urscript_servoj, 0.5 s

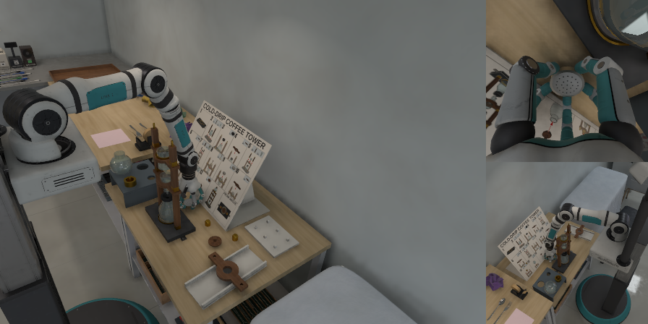R joints -15 82 80 0 18 -70, 563 140 18, 0 0 -100, 9 100 0, 52, tips 0 -33 146, 32 -10 146, 20 28 146, -20 28 147, -32 -11 146. Torso joints 882. Base. Camera 20 -925 1012, 52 66 -54, 81 -59 6
servoj([-0.2687, 1.4228, 1.3973, 0.0064, 0.3174, -1.2152])
rq_move(171)
set_thumb([0.000, -0.033, 0.146])
set_index([0.032, -0.010, 0.146])
set_middle([0.020, 0.028, 0.146])
set_ring([-0.020, 0.028, 0.147])
set_little([-0.032, -0.011, 0.146])
set_torso([0.882])
set_base([0.000, 0.000, 0.0000])

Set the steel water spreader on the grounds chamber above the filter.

servoj([-0.2604, 1.2595, 1.5008, 0.0055, 0.3768, -1.2226])
rq_move(196)
set_thumb([0.000, -0.020, 0.141])
set_index([0.016, -0.005, 0.139])
set_middle([0.009, 0.013, 0.139])
set_ring([-0.009, 0.012, 0.138])
set_little([-0.015, -0.005, 0.139])
set_base([0.000, 0.000, 0.0001])
